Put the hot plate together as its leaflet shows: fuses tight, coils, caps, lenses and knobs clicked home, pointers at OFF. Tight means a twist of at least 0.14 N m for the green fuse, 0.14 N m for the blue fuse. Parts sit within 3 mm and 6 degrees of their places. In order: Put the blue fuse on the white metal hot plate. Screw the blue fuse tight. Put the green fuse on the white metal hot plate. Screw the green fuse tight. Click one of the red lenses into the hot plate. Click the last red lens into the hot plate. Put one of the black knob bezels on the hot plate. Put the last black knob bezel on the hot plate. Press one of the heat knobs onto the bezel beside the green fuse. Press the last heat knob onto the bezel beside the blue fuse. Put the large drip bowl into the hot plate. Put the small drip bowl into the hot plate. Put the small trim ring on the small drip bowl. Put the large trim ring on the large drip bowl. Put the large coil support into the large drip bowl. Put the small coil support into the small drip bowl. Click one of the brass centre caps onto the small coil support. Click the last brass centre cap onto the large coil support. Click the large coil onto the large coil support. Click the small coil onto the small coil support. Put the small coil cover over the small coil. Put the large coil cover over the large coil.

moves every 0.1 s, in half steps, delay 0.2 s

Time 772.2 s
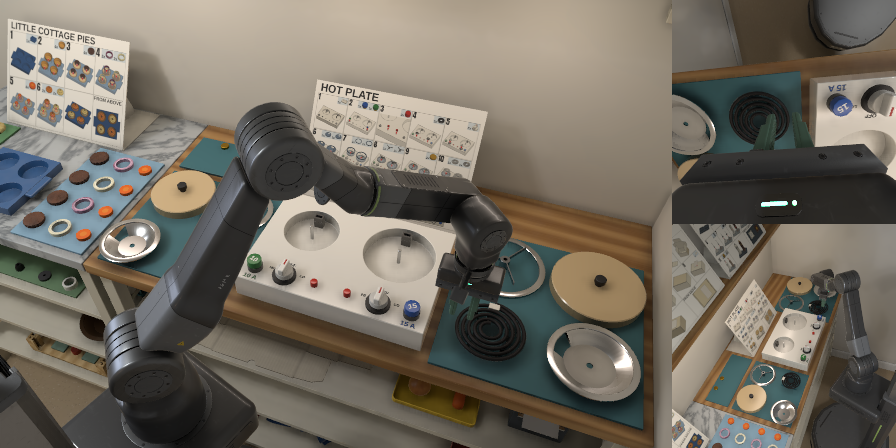C545 R565729412500600500407500536023e486621400

B518441499
B516447500
B514454500
B511462500
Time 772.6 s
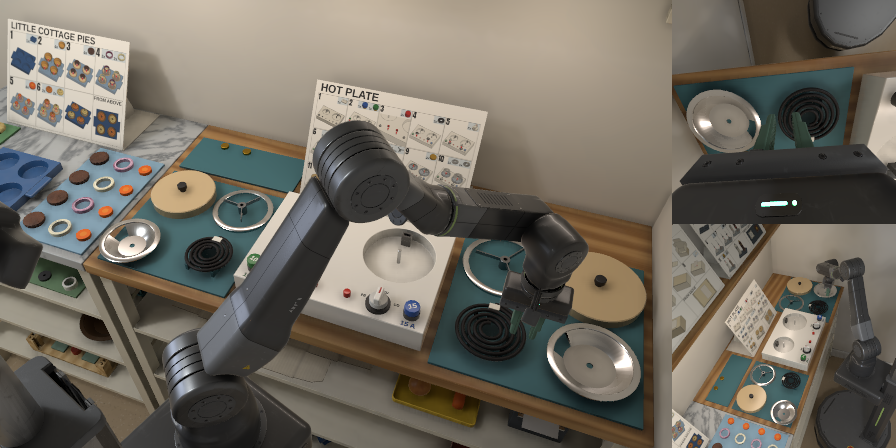C545 R592729401500600500407500536023e511621390

B509472500
B506482500
B502492500
hold
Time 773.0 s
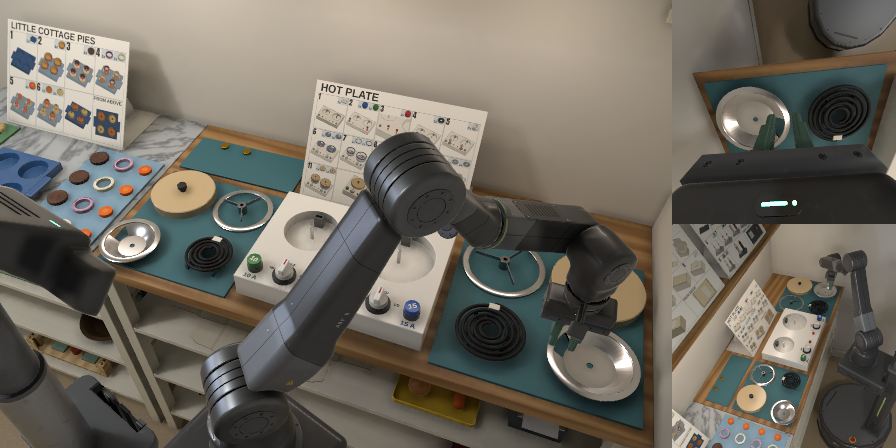C545 R602729397500600500407500536023e523621385

hold
hold
hold
hold
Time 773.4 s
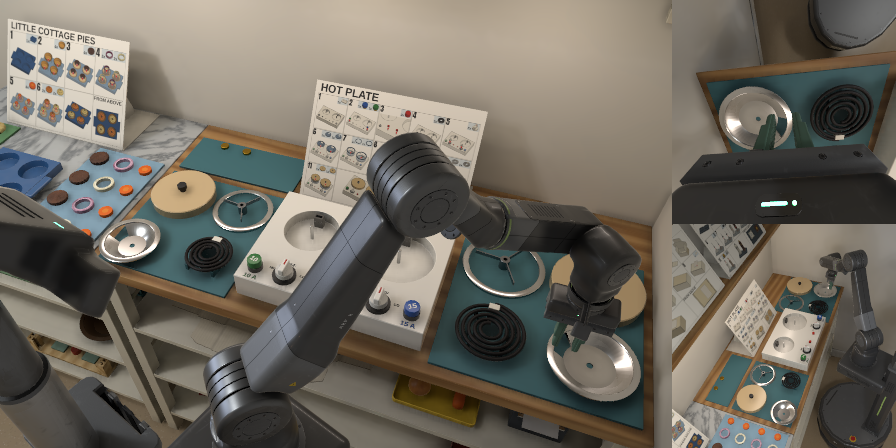C545 R602728397500600500407500536023e524621385

hold
hold
R508508493500480500505
R517520484500456500500
R520524481500442500500
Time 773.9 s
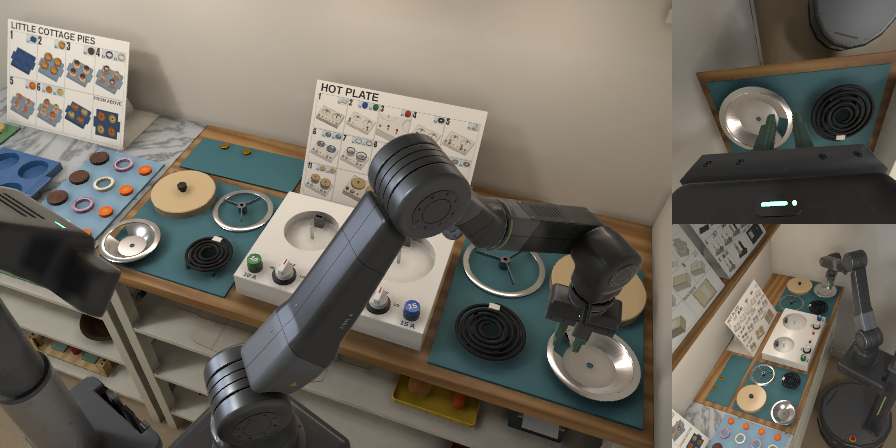C545 R602729397500600500406500535023e525622385

R519520483499436498500
R517518484499434498500
R517520484500432500500
R519520483500432500500
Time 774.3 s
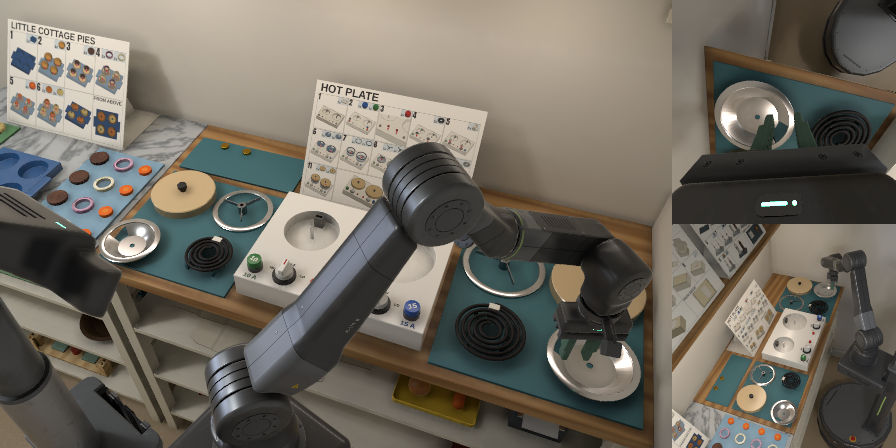C545 R607734393500600500400500492028e530625384

R519518483500432500500
R515518485500432500500
R517518484500432500500
R517520484499434498500
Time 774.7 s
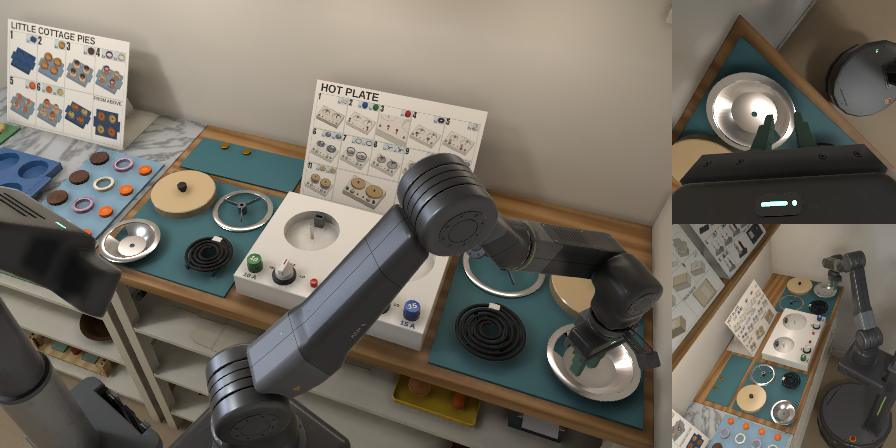C545 R612739389500600500420500440028e535629383

R517520484499434498500
R517518484500432500500
R519518483500434500500
R517520484500446500500
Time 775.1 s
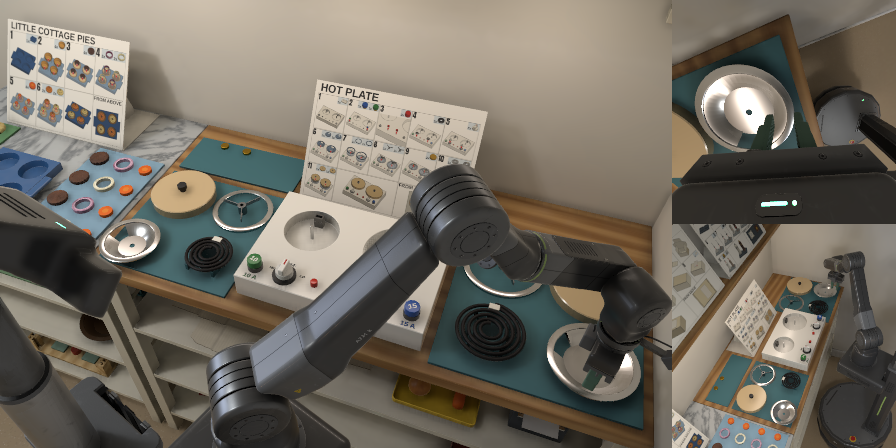C545 R616743387500600500453500412028e539633382

R515518485499462498500
R509510490499480498500
hold
hold
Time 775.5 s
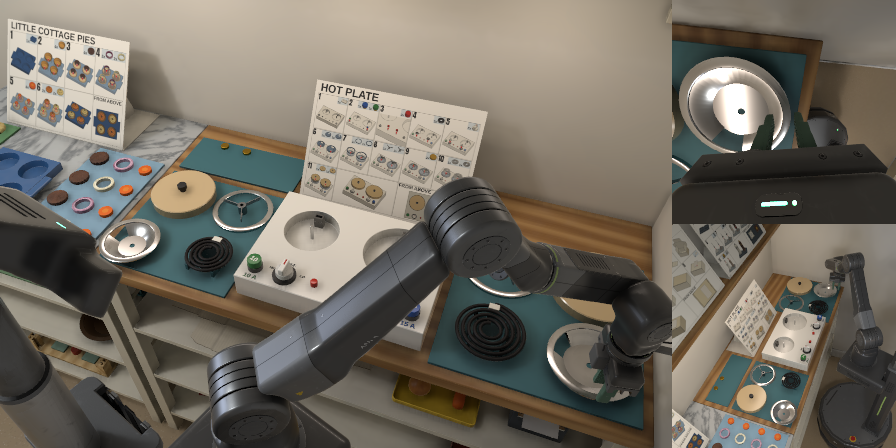C545 R620747383500600500487500401028e543637381

hold
R500506500502500499500
R502514499
R501516497
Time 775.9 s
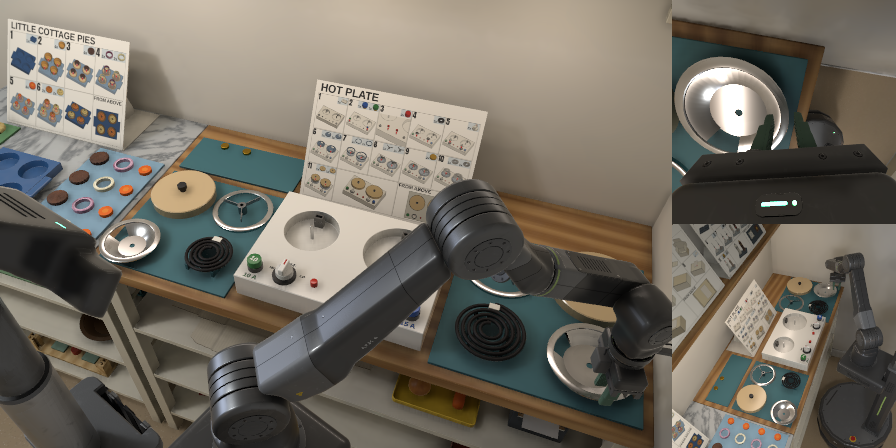C545 R620748383500600500488500401028e543637381

R499512498
hold
hold
R496498502500500500472
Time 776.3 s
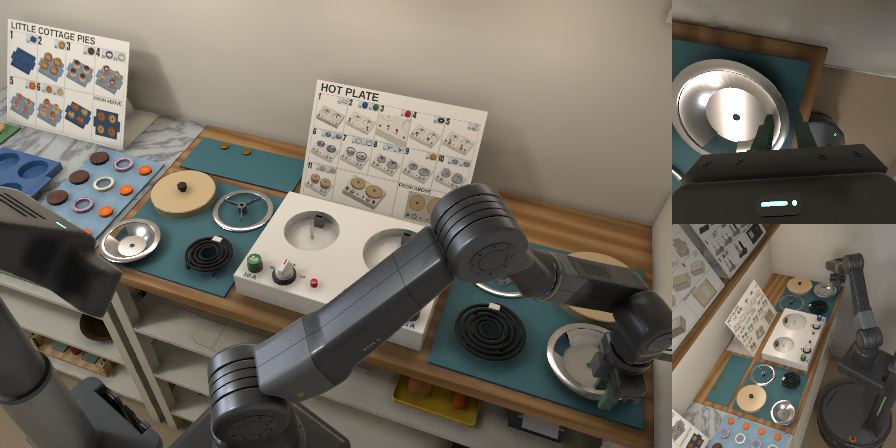C545 R621751383500600501488501401028e544639381

hold
hold
R497498499
hold
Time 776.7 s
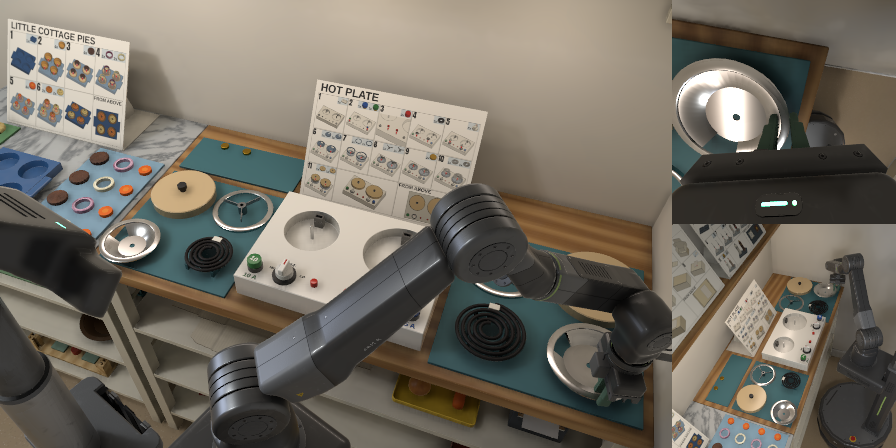C545 R621751383500600501488501401011e544639381

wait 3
R497482499
R497464499
R497446499
R498442501
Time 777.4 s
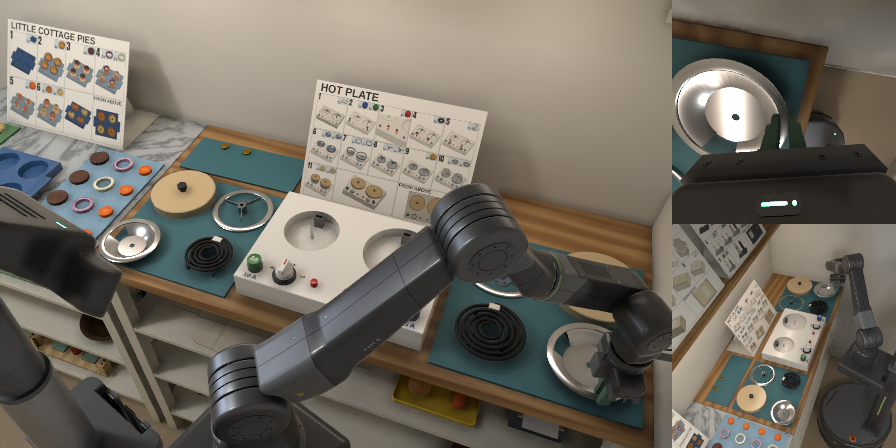C545 R621749383500600500488500401011e543637381

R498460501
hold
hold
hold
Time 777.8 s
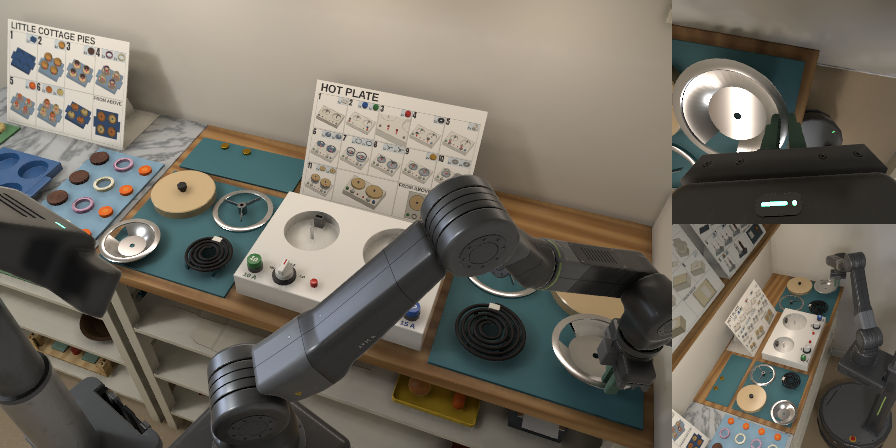C545 R621740383500600500488500401011e540634381

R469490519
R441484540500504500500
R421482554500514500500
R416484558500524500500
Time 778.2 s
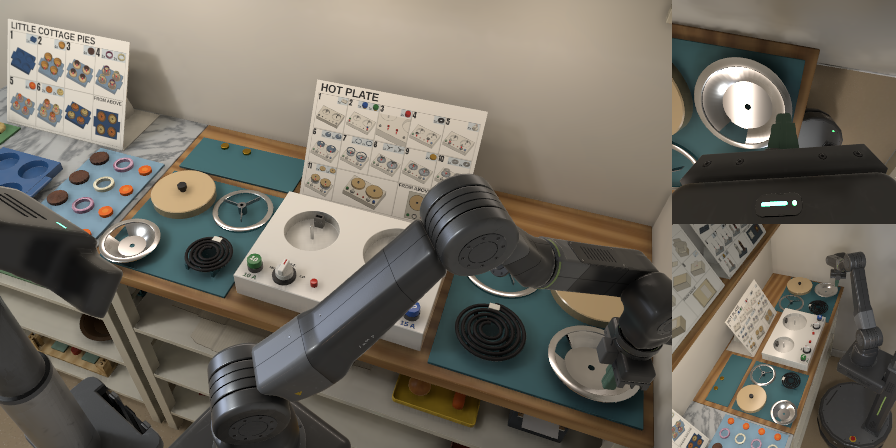C545 R617739386500600501488501401000e536630382

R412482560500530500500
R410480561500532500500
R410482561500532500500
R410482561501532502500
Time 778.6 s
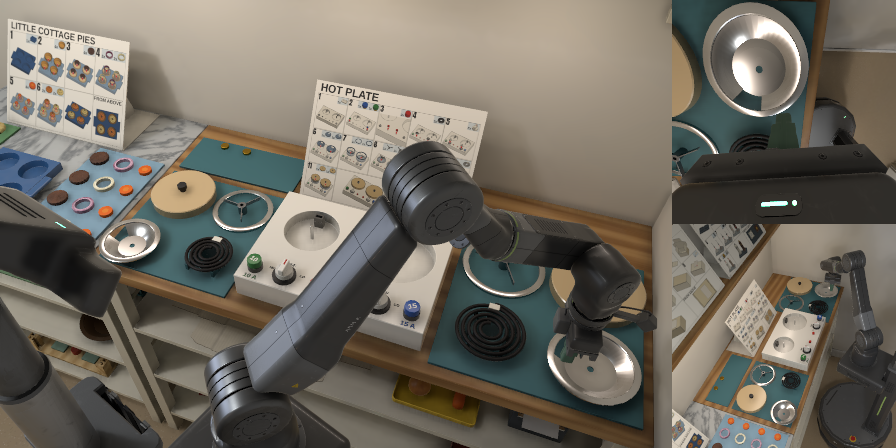C545 R597735400501600500467500406000e523621387

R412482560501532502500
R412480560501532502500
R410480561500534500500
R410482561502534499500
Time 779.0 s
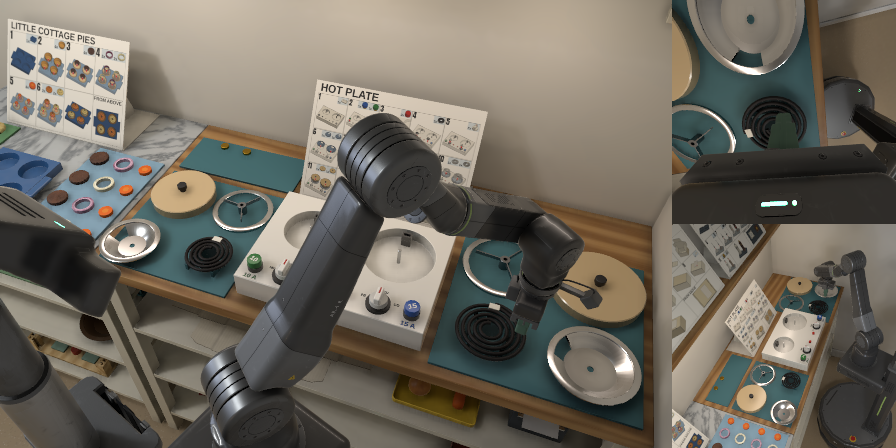C545 R579731413500600500445500416000e510614390

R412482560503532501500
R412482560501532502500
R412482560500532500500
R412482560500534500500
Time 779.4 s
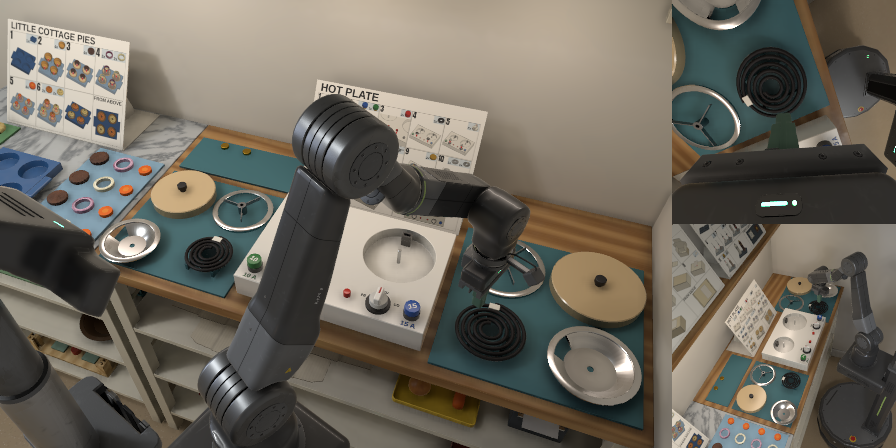C545 R560728426500600500427500432000e497610392

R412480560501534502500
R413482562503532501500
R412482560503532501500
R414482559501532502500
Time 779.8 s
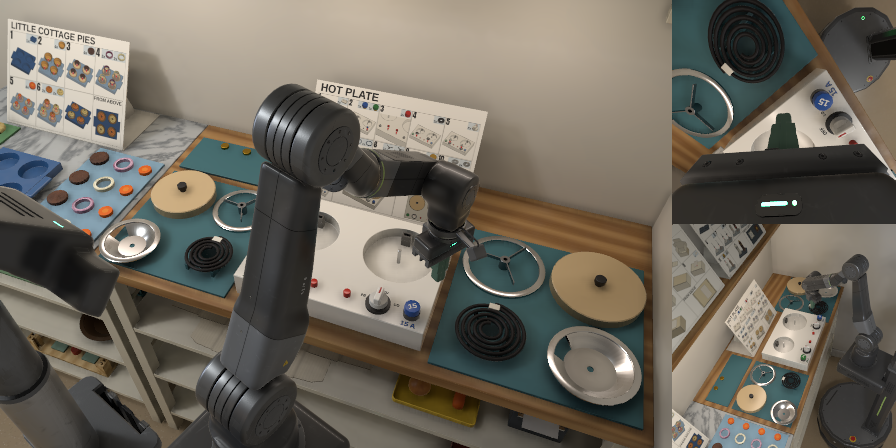C545 R541724439501600500412501452000e486607393

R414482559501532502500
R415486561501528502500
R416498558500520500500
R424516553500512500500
